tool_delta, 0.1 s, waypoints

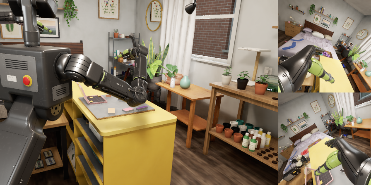R -122 167 1403, -85 41 34, 32 -11 94, 96, tips 15 -12 123, 21 106 124, 4 106 125, -13 107 122, -28 104 102. L -585 24 1423, 57 45 69, 72 12 -68, 96, tips 15 12 123, 21 -106 124, 4 -106 125, -13 -107 122, -28 -104 102. Base. Camera 511, 1 28 96, 100 -4 0

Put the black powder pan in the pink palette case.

R500500500500500500500 L500500499500500500500 B505493521
